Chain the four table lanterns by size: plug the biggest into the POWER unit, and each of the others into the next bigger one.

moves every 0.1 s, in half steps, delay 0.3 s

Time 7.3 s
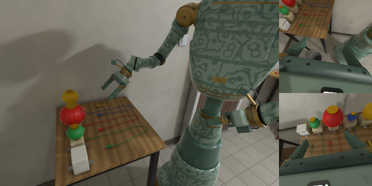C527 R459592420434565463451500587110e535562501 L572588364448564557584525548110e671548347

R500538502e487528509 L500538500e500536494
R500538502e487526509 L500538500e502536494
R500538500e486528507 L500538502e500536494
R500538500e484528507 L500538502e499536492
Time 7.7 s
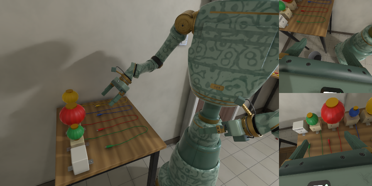C527 R459600420434565463451500587110e532568503 L572596364449564557584525548110e671556346

R500538500e484528507 L500540500e501538492
R500538500e484528507 L500538500e501538492
R500540500e484526507 L502540500e501538492
R502542502e482526507 L502542500e501540492
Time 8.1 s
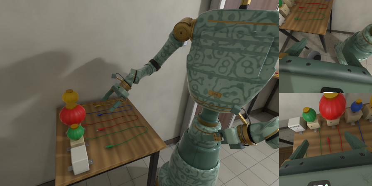C527 R459609420434565463451500587110e528575505 L572605364448564557584525548110e672565344

R502542502e482524507 L500542500e499540492
R500540500e480522505 L500540500e499538492
R500538500e480520505 L500538500e499536490
R500536500e478518505 L500536500e501536490
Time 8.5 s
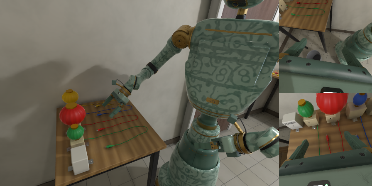C527 R459619420434565463451500587110e525581507 L572615364448564557584525548110e672573343

R500530500e476516506 L500530500e501534488
R500522502e476510508 L500522500e501528488
R500514502e476498506 L500514502e501516490
Re482488503
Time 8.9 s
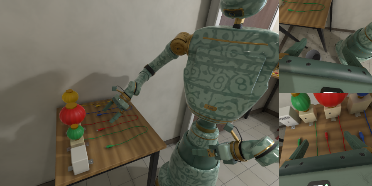C527 R459628420434565463451500587110e521585508 L572624364448564557584525548110e672582341

hold
R502500500
hold
hold
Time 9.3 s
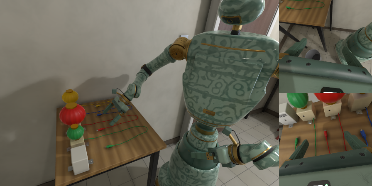C527 R459631420434565463451500587110e516585509 L572627364448564557584525548110e672585338

hold
Re524524494
Re549550487
Re561558480 L502500500
